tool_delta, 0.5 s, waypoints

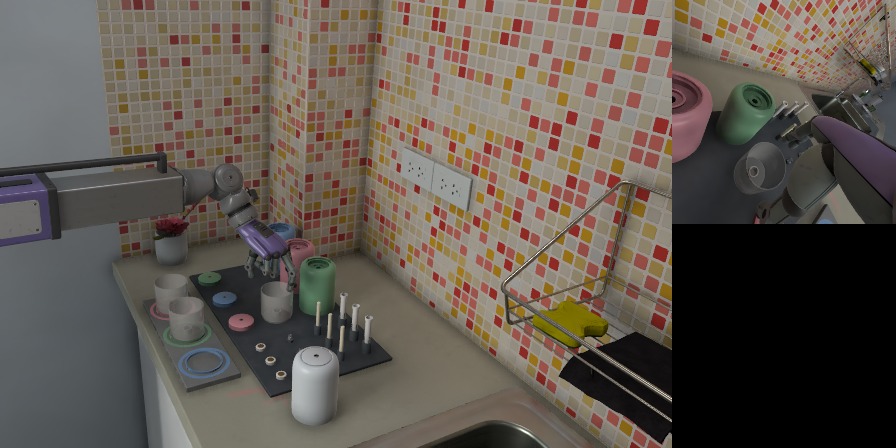R -107 641 1163, -1 100 -1, 90 1 -43, 83, tips 15 -2 122, 23 96 121, 7 97 123, -9 31 78, -18 32 70. Base. Camera 746, 2 40 92, 100 -5 0

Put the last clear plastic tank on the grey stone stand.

R510508509499501500501t500500501i500500500m500499500r500500499l501500500 B500500500
